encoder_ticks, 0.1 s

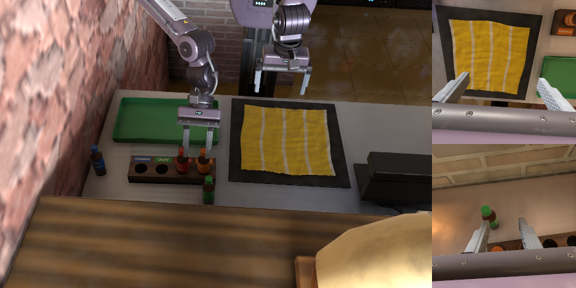R joints 110 43 -119 98 -47 -25 -37, 666 -205 149, 71 -2 -71, -3 -100 0, 46. L joints 135 2 -123 81 -68 49 165, 512 5 258, 0 0 -100, 0 -100 0, 110. Torso joints 771. Base. Camera 1371 -138 991, -66 -2 -75, -5 100 3
3301,2533,694,3167,1516,1765,1623,46,3580,2075,644,2969,1279,2600,3923,110,771,0,0,2048

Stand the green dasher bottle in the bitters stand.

3277,2499,696,3121,1565,1796,1563,46,3581,2076,645,2971,1279,2599,3924,110,771,0,0,2048
